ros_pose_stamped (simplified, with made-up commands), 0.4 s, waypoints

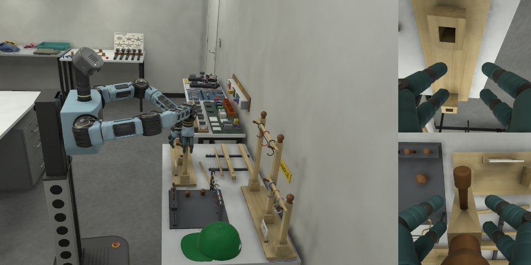R 550 -3 223, 0 1 -100, 9 100 1, 47, tips 19 -32 131, 19 31 131, -19 31 131, -19 -31 131. L 533 222 136, 1 34 -94, -100 0 -1, 39, tips 19 27 131, 19 -28 131, -19 -28 131, -19 28 131. Base. Camera 252 -1598 1060, 20 89 -42, 98 -20 5
right_pose: {position: {x: 0.5504, y: -0.0032, z: 0.2232}, orientation: {x: 0.044, y: 0.999, z: 0.004, w: 0.001}}
right_gripper: {position: 0.0467}
right_thumb: {thumb_x: 0.0186, thumb_y: -0.0317, thumb_z: 0.1307}
right_index: {index_x: 0.0186, index_y: 0.0312, index_z: 0.1307}
right_middle: {middle_x: -0.0186, middle_y: 0.0311, middle_z: 0.1309}
right_ring: {ring_x: -0.0186, ring_y: -0.0310, ring_z: 0.1311}
left_pose: {position: {x: 0.5326, y: 0.2222, z: 0.1358}, orientation: {x: -0.695, y: 0.697, z: 0.120, w: 0.126}}
left_gripper: {position: 0.0389}
left_thumb: {thumb_x: 0.0190, thumb_y: 0.0273, thumb_z: 0.1315}
left_index: {index_x: 0.0186, index_y: -0.0278, index_z: 0.1311}
left_middle: {middle_x: -0.0186, middle_y: -0.0276, middle_z: 0.1310}
left_ring: {ring_x: -0.0186, ring_y: 0.0276, ring_z: 0.1315}
base: {forward: 0.0000, left: 0.0000, turn_left: 0.000}

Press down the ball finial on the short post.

right_pose: {position: {x: 0.5510, y: -0.0030, z: 0.2304}, orientation: {x: 0.044, y: 0.999, z: 0.002, w: 0.000}}
right_gripper: {position: 0.0469}
right_thumb: {thumb_x: 0.0186, thumb_y: -0.0318, thumb_z: 0.1307}
right_index: {index_x: 0.0186, index_y: 0.0318, index_z: 0.1308}
right_middle: {middle_x: -0.0186, middle_y: 0.0312, middle_z: 0.1308}
right_ring: {ring_x: -0.0186, ring_y: -0.0306, ring_z: 0.1305}
left_pose: {position: {x: 0.5348, y: 0.2221, z: 0.1346}, orientation: {x: -0.695, y: 0.697, z: 0.121, w: 0.124}}
left_index: {index_x: 0.0186, index_y: -0.0282, index_z: 0.1312}
left_middle: {middle_x: -0.0186, middle_y: -0.0281, middle_z: 0.1311}
